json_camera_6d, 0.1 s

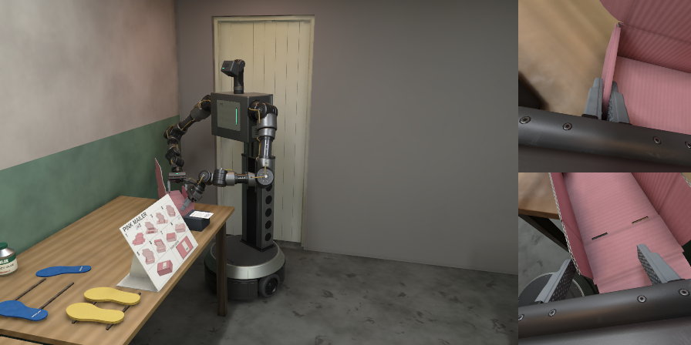R -499 110 2374, 14 85 -51, -98 5 -20, 89. L -410 190 2067, -63 78 -2, -37 -27 89, 8. Base. Camera 816, 1 -96 -28
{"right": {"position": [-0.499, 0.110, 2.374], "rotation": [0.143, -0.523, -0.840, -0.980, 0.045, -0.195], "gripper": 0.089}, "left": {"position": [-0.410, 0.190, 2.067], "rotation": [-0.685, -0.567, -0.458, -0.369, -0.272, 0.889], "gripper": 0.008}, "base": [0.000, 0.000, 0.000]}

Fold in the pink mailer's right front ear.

{"right": {"position": [-0.499, 0.110, 2.374], "rotation": [0.143, -0.522, -0.841, -0.980, 0.046, -0.195], "gripper": 0.089}, "left": {"position": [-0.409, 0.190, 2.066], "rotation": [-0.683, -0.570, -0.457, -0.370, -0.270, 0.889], "gripper": 0.000}, "base": [0.000, 0.000, 0.000]}
